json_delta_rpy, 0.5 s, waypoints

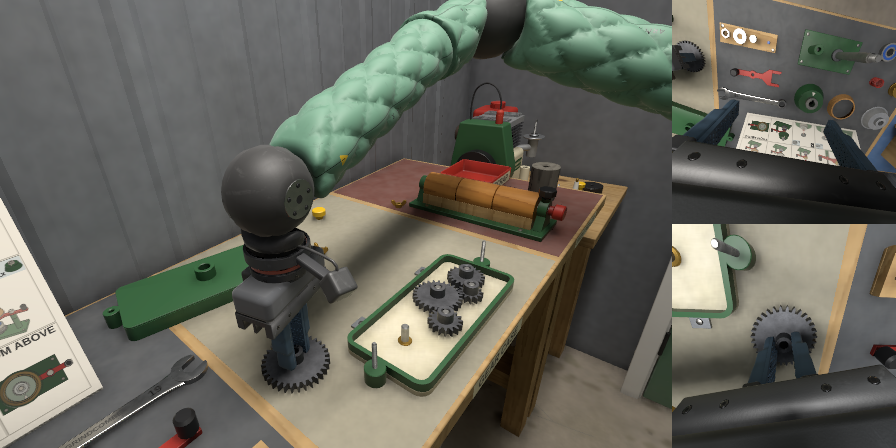R 544 377 25, 0 0 -100, -30 95 0, 20. L 538 659 275, 0 0 -100, 0 100 0, 110. Camera 246 567 366, 66 -61 -45, -70 -71 -7

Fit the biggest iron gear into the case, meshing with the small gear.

{"right": {"position": {"x": -2.1, "y": -2.7, "z": 27.7}, "rotation": {"roll": 0.0, "pitch": -0.1, "yaw": 0.0}, "grip": 0.00}, "left": {"position": {"x": 0.1, "y": 0.1, "z": -0.1}}}
